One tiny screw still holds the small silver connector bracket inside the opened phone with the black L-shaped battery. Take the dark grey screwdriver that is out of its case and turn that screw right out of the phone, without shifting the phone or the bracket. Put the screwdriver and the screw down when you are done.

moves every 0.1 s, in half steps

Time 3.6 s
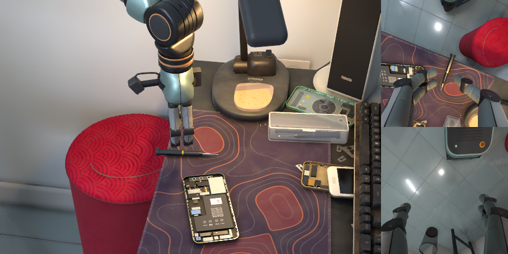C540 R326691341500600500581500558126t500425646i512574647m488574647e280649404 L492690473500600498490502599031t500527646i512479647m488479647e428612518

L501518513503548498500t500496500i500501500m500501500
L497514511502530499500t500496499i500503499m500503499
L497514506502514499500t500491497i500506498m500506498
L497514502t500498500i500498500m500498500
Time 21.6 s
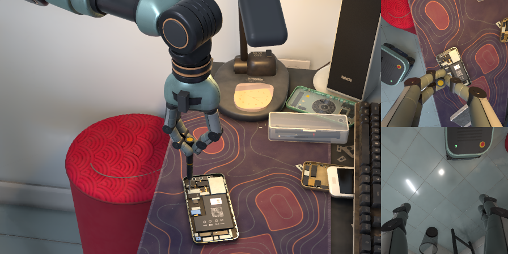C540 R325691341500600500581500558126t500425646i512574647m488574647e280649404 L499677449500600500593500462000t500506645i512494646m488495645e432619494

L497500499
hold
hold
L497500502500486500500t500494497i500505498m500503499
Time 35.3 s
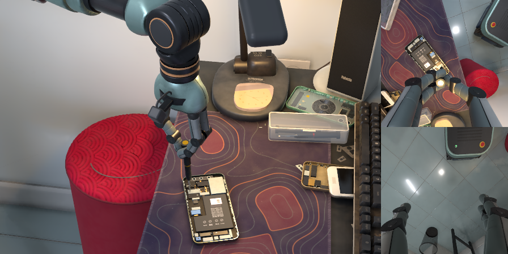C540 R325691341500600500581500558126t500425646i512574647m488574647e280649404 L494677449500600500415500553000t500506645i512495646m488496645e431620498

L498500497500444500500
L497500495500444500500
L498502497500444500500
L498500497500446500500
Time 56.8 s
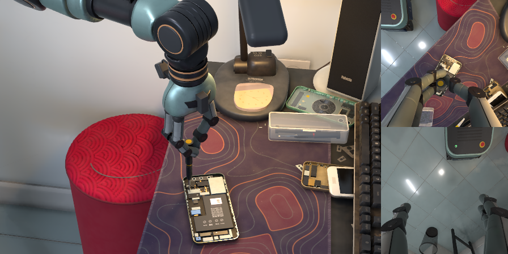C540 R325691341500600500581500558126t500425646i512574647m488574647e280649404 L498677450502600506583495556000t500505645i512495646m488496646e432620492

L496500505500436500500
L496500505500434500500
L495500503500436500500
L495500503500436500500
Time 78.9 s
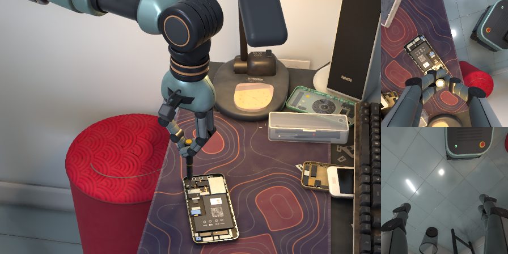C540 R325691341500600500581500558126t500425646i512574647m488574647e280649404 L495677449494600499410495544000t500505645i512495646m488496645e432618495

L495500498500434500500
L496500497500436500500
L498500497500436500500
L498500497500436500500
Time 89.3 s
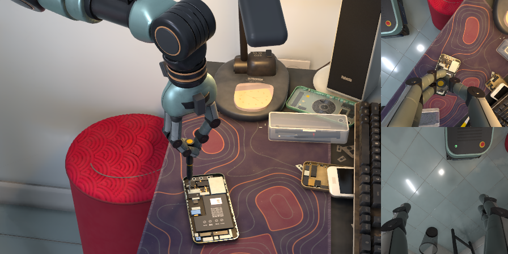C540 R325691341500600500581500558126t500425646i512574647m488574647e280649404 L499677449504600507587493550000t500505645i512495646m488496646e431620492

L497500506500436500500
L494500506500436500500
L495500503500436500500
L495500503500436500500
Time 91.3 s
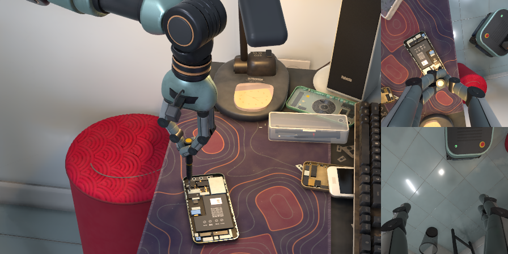C540 R325691341500600500581500558126t500425646i512574647m488574647e280649404 L495677450492600499406492534000t500505645i512495646m488496646e433618493

L496500497500436500500
L496500497500436500500
L496500497500436500500
L496500497500436500500
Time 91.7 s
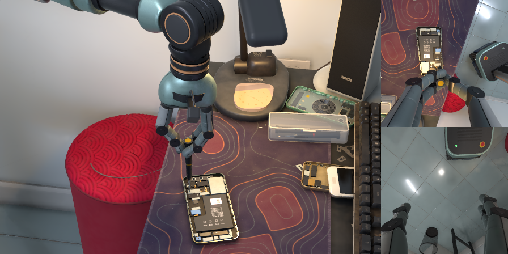C540 R325691341500600500581500558126t500425646i512574647m488574647e280649404 L495677449493600496401492488000t500505645i512495646m488496646e433618495

L498500497500438500500
L496500497499438498500
L496500497499436498500
L500500500498436501500
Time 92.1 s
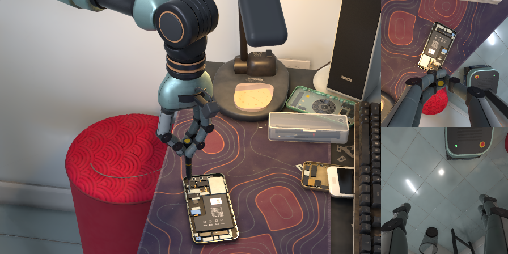C540 R325691341500600500581500558126t500425646i512574647m488574647e280649404 L495677448496600493416493447000t500505645i512495646m488496646e432618498

L502500499498436501500
L499500498500436500500
L499500498500436500500
L502500499500438500500
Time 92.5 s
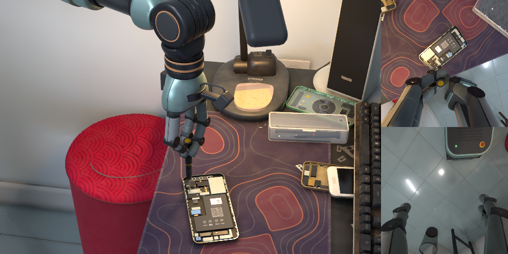C540 R325691341500600500581500558126t500425646i512574647m488574647e280649404 L495677447499600491448492415000t500505645i512495646m488496646e432618500

L502500499500438500500
L501500497500436500500
L499500498500436500500
L500500500500436500500
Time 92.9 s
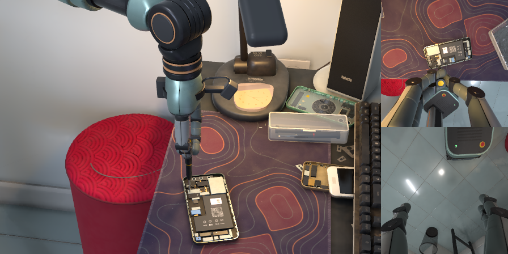C540 R325691341500600500581500558126t500425646i512574647m488574647e280649404 L496677447503600492491492401000t500505645i512495646m488496646e431619500

L503500501500436500500
L503500501500436500500
L502500499500436500500
L501500502500436500500
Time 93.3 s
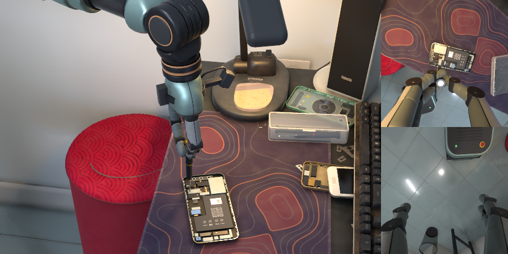C540 R325691341500600500581500558126t500425646i512574647m488574647e280649404 L497677447506600494536492407000t500505645i512495646m488496646e431619499

L501500502500438500500
L499502503500452500500
L498502501500476500500
L498500501500492500500
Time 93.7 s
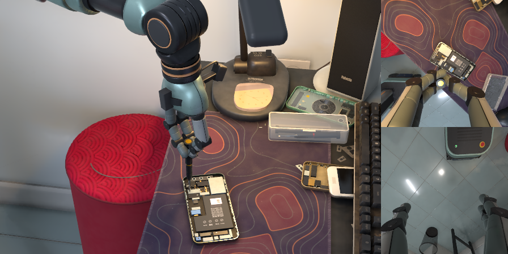C540 R325691341500600500581500558126t500425646i512574647m488574647e280649404 L498677447508600496560492420000t500505645i512495646m488496646e431620499

hold
hold
L497496502
L496490500500508500500
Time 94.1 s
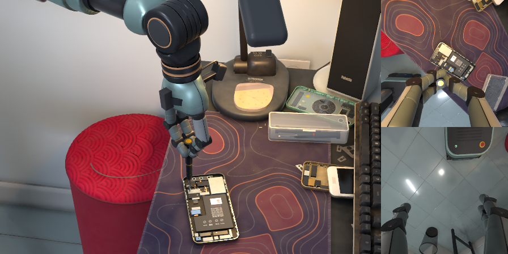C540 R325691341500600500581500558126t500425646i512574647m488574647e280649404 L498676447508600496560493420000t500505645i512495646m488496646e431620499

L495492498500548500500t500495497
L493494499500590500500t500496498i500504499m500503499
L491496500500612500500
L489496504499612498500t500494497i500505498
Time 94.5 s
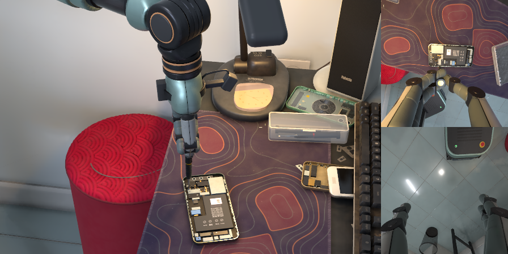C540 R325691341500600500581500558126t500425646i512574647m488574647e280649404 L496676447504600493501493400000t500505645i512495647m488496646e431619500

L489496504499614498500m500504498
L493496504500614500500t500493497
L493496504500612500500
L494498506500614500500
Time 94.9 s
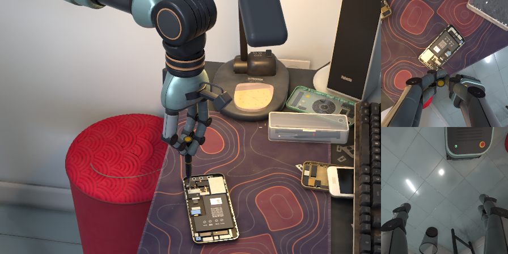C540 R325691341500600500581500558126t500425646i512574647m488574647e280649404 L495676448498600492435492424000t500505645i512495646m488496646e432618499

L495496507500612500500
L495496507500614500500
L498496508500612500500
L499498507500612500500
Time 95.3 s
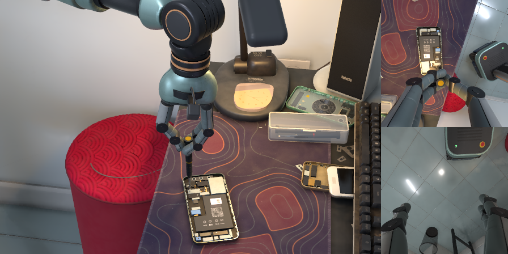C540 R325691341500600500581500558126t500425646i512574647m488574647e280649404 L495676449492600496400492505000t500505645i512495646m488496646e433618496

L501498506500612500500
L499498507499612498500
L501496506499612498500
L502496503502612499500
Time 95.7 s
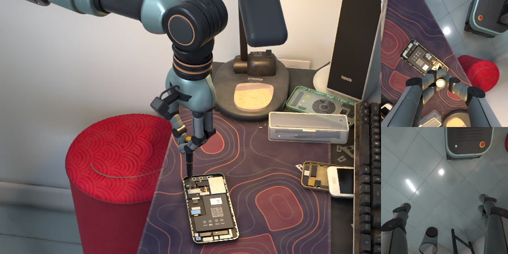C540 R325691341500600500581500558126t500425646i512574647m488574647e280649404 L496676451492600502428493569000t500505645i512495646m488496646e433618493

L503496501502616499500
L504498500500620500500
L505496502500620500500
L504496500500618500500
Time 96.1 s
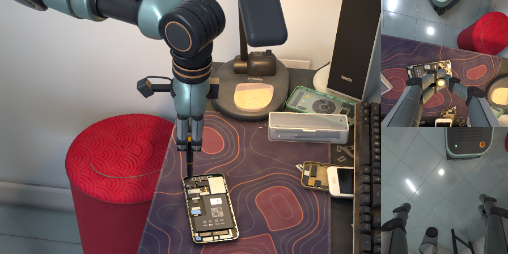C540 R325691341500600500581500558126t500425646i512574647m488574647e280649404 L497676451497600508514492599000t500505645i512495646m488496646e433619490

L503498498500622500500
L503498494500624500500
L503496494500624500500
L499496494500624500500
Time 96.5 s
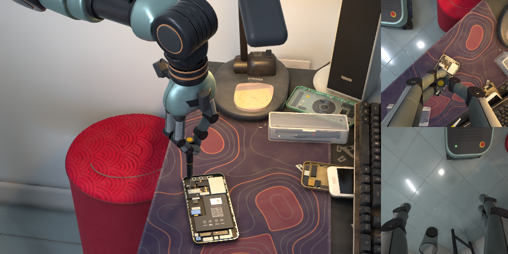C540 R325691341500600500581500558126t500425646i512574647m488574647e280649404 L499676450503600508580493560000t500505645i512495646m488496646e432620492

L498496492500622500500
L496498493500622500500
L494496494499626498500
L494496497499598498500
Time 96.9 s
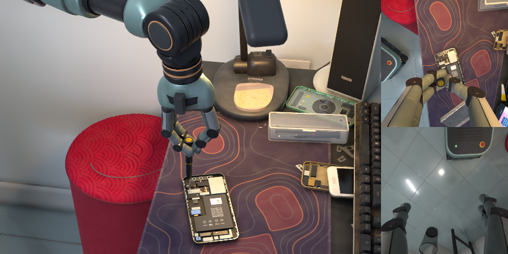C540 R325691341500600500581500558126t500425646i512574647m488574647e280649404 L499676448508600502597492475000t500505645i512495646m488496646e431620496

L496498497500550500500
Lt500494497
Lt500496498i500504498m500503499
hold
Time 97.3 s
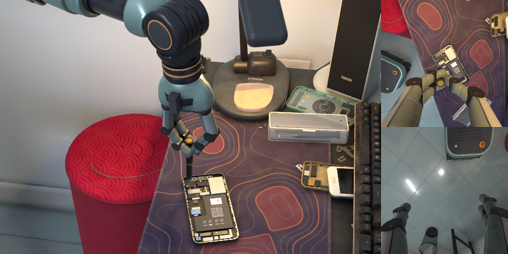C540 R326691341500600500581500558126t500425646i512574647m488574647e280649404 L498676448509600500589492455000t500505645i512495646m488496646e431620497

L497496502
Lt500495498
hold
L499496503
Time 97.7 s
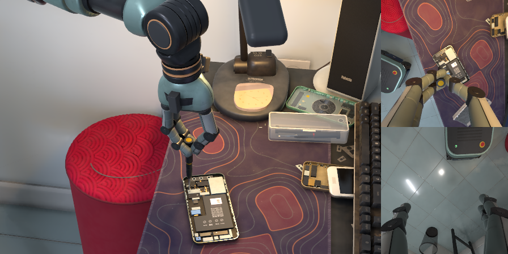C540 R325691341500600500581500558126t500425646i512574647m488574647e280649404 L498676448509600500589492455000t500505645i512495646m488496646e431620497

hold
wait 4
L497498499
L497500499
L497502499
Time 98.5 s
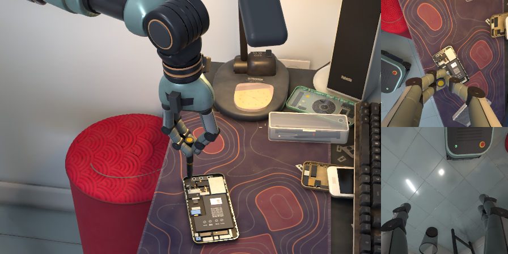C540 R325691341500600500581500558126t500425646i512574647m488574647e280649404 L499676448509600500589492455000t500505645i512495646m488496646e431620497

L498502501
L498502501
hold
L496500500
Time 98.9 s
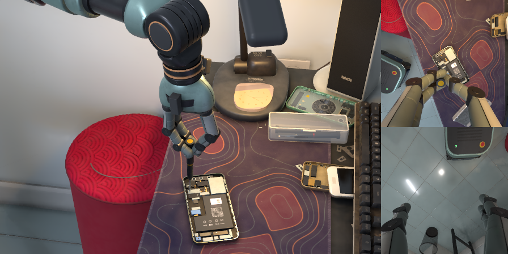C540 R325691341500600500581500558126t500425646i512574647m488574647e280649404 L499677448509600500589492455000t500505645i512496646m488496646e431620497

hold
hold
Lt500494497
Li500505498m500504498
Lt500493497
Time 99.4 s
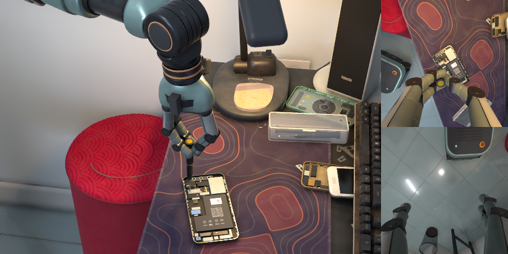C540 R325691341500600500581500558126t500425646i512574647m488574647e280649404 L499677448509600500589492455000t500505645i512496646m488496646e431620497

L498500501500494500500
L498500501500480500500
L498500501500466500500
L499500503500452500500
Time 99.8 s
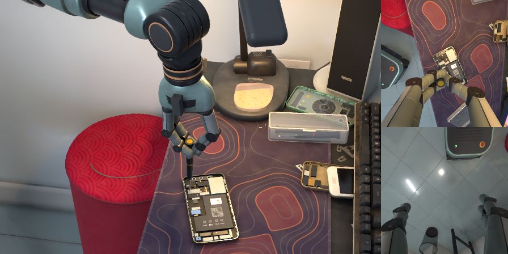C540 R325691341500600500581500558126t500425646i512574647m488574647e280649404 L499677448508600501594492467000t500505645i512496646m488496646e431620496

L498500505500444500500
L498500505500442500500
L498500505500440500500
L498500505500440500500
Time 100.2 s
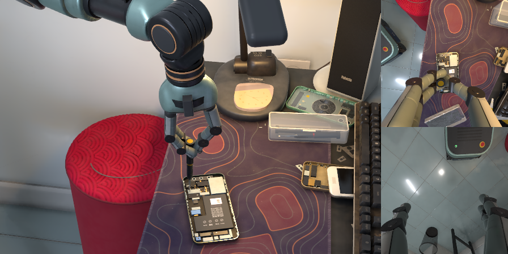C540 R325691341500600500581500558126t500425646i512574647m488574647e280649404 L499677449507600505600493506000t500505645i512496646m488496646e431620494

L497500506500440500500
L496500505500440500500
L496500505500442500500
L496500505500442500500
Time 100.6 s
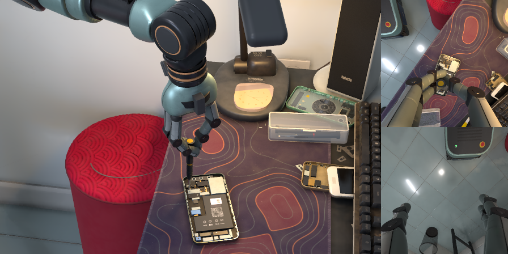C540 R325691341500600500581500558126t500425646i512574647m488574647e280649404 L499677450505600507588493547000t500505645i512496646m488496646e431620492

L496500505500442500500
L496500505500440500500
L495500503502440499500
L495500503502442499500
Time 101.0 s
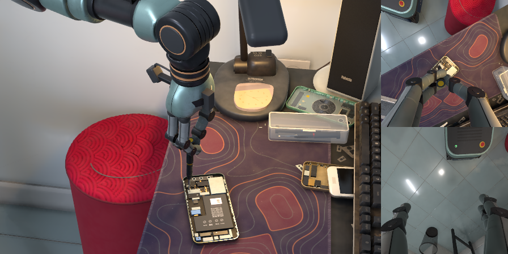C540 R325691341500600500581500558126t500425646i512574647m488574647e280649404 L498677450502600508565493576000t500505645i512496646m488496646e432620491

L493500504500440500500
L492500502500440500500
L493500504500442500500
L495500503500442500500
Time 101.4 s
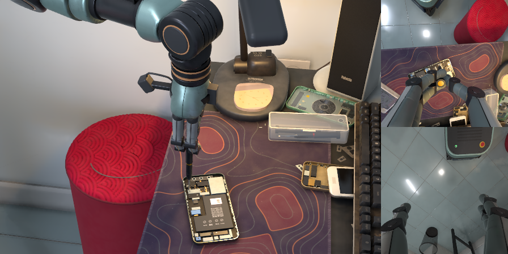C540 R325691341500600500581500558126t500425646i512574647m488574647e280649404 L497677451498600509523492597000t500505645i512496646m488496646e432619490

L495500503500440500500
L493500499500440500500
L493500499500440500500
L494500501500440500500
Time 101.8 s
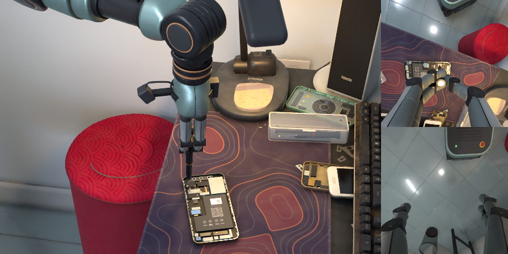C540 R325691341500600500581500558126t500425646i512574647m488574647e280649404 L497677451494600507481492598000t500505645i512496646m488496646e433619490

L494500501500442500500
L494500501500442500500
L494500501500442500500
L493500499500440500500
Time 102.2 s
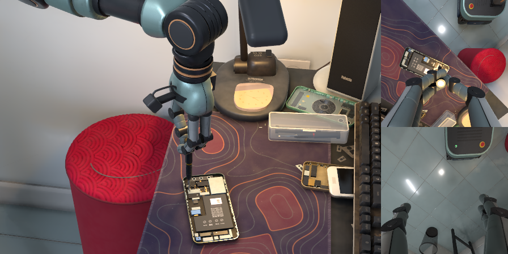C540 R325691341500600500581500558126t500425646i512574647m488574647e280649404 L496677451492600504443492582000t500505645i512496646m488496646e433618491

L495500498500440500500
L495500498500440500500
L495500498500440500500
L494500497500440500500
